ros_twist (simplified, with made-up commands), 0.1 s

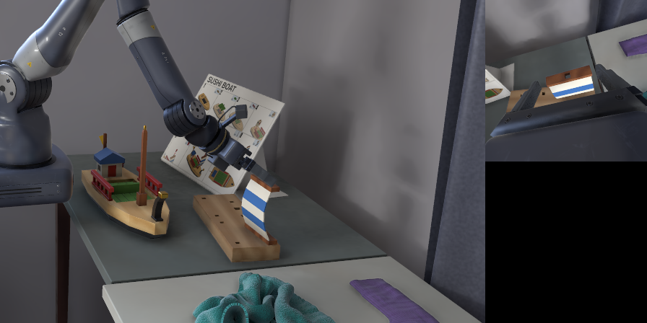R 524 -276 185, 81 1 -59, 1 -100 0, 110. Base. Camera -253 -1737 689, 43 86 -28, 90 -43 8

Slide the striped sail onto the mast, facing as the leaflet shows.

twist: {linear: {x: 0.050, y: 0.002, z: -0.056}, angular: {x: 0.00, y: 0.00, z: 0.00}}
gripper: {position: 0.110}
cmd_vel: {linear: {x: 0.000, y: 0.000}, angular: {z: 0.00}}
